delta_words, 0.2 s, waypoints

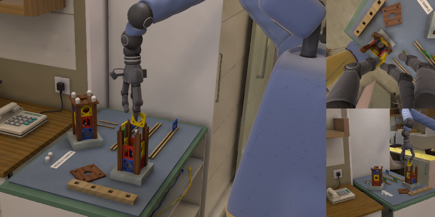R -80 669 1525, 6 99 -13, -34 14 93, 22, tips 0 -12 178, 15 57 178, -15 8 176. Base. Camera 930, 1 39 92, 100 -4 0

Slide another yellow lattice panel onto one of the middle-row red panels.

R left 4 down 5 away 1 tipnear 1 tipright 4 close 15t500503499i500500500m500496498 B500500500
